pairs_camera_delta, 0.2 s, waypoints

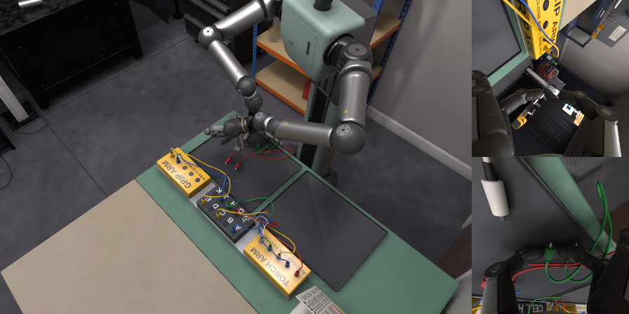R 101 -48 1599, 12 77 62, 99 -12 -5, 19, tips 0 -19 129, 23 103 129, 0 18 128, -23 102 129. L -108 -91 1424, -89 19 41, -43 -12 -89, 23, tips 0 21 129, 23 -100 131, 0 -19 131, -23 -102 129. Base. Camera 1271, -1 -59 -81

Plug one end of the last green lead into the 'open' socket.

R: position x=+0 y=+2 z=+3 rotation rx=+0.2 ry=-1.0 rz=+0.8 grip=-6 thumb thumb_x=+0 thumb_y=+3 thumb_z=+0 index index_x=+0 index_y=-1 index_z=+0 middle middle_x=+0 middle_y=-1 middle_z=+3 ring ring_x=+0 ring_y=+0 ring_z=+0 | L: position x=+0 y=+0 z=+0 rotation rx=+0.3 ry=+0.1 rz=-0.1 grip=-1 thumb thumb_x=+0 thumb_y=+0 thumb_z=+0 index index_x=+0 index_y=-3 index_z=-3 middle middle_x=+0 middle_y=+0 middle_z=+0 ring ring_x=+0 ring_y=+0 ring_z=+0 | base forward=+0 left=+0 turn_left=+0.0
